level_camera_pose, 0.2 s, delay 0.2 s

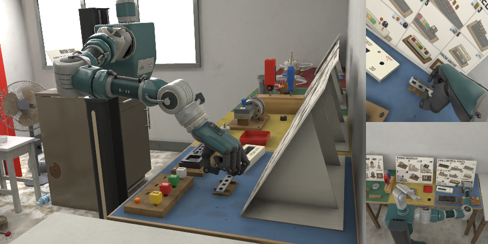R 80 353 850, 1 100 1, 93 0 -37, 16, tips 17 25 106, 17 67 108, 6 44 74, -10 41 66, -22 39 59. Camera 383, -1 24 97, 100 6 0
R520588463501600501593500463016t500500500i500500500m500500500r500500500l500500500

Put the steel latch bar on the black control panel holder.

R520589463501600501593500464013t501503499m500500501r500500501
